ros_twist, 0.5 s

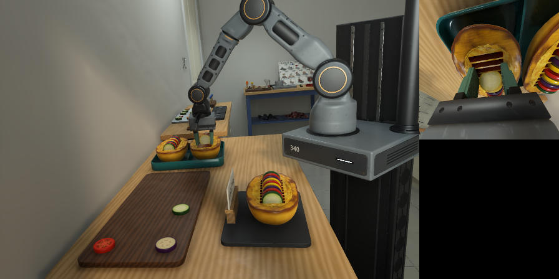R 299 -389 932, -8 -11 -99, 79 -62 1, 44. Base. Camera 902 586 1253, -52 -81 -27, -82 56 -10

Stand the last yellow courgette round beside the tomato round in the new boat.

twist: {linear: {x: 0.000, y: -0.001, z: -0.003}, angular: {x: 0.18, y: -0.14, z: 0.00}}
gripper: {position: 0.059}
cmd_vel: {linear: {x: 0.000, y: 0.000}, angular: {z: 0.000}}
